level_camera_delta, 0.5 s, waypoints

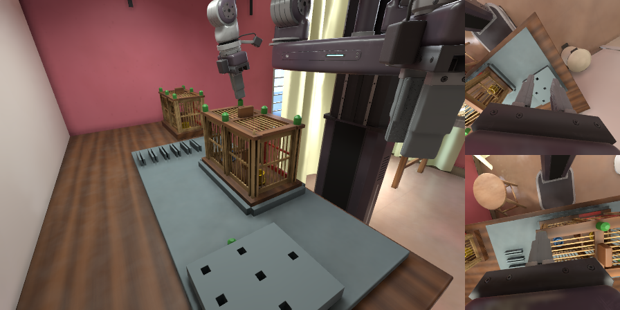R 20 116 701, 20 97 12, 51 0 -86, 0. L 198 92 225, 0 100 0, -25 0 -97, 34. Base. Camera 1137, -1 43 90, 100 3 0

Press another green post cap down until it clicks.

R500505500 L500500500 B500500500
